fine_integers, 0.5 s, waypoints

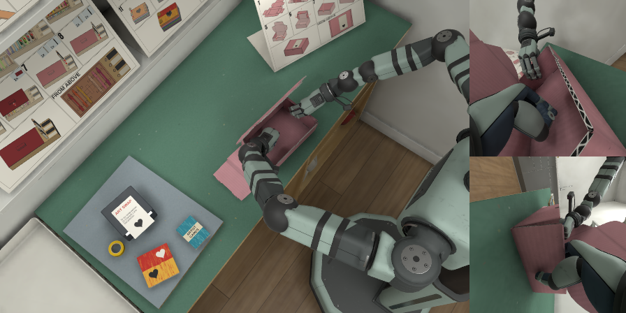R 562 -128 833, 56 17 -81, 8 96 26, 7, tips 12 27 104, 18 46 104, 4 48 105, -11 49 103. L 560 11 813, 2 -20 -98, -13 97 -20, 0, tips 18 -37 68, 15 -38 104, 5 -37 62, -9 -34 56. Base. Camera 238 537 2119, 28 -29 -92, -78 -62 -4
56236,-12762,83349,2064,25287,3070,698,1186,2732,10424,1813,4625,10446,384,4755,10501,-1103,4876,10339,56042,1073,81313,-2047,31072,-3121,0,1804,-3687,6776,1479,-3831,10383,529,-3676,6246,-880,-3397,5559,0,0,0

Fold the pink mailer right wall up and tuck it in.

56405,-12936,80692,2226,25210,3642,0,1198,3196,10307,1798,4519,10441,383,4645,10424,-1040,4461,10137,55779,1382,79774,-2130,31179,-2873,0,1806,-3745,6803,1374,-4457,10595,548,-3597,6324,-882,-3397,5551,-3,3,-1
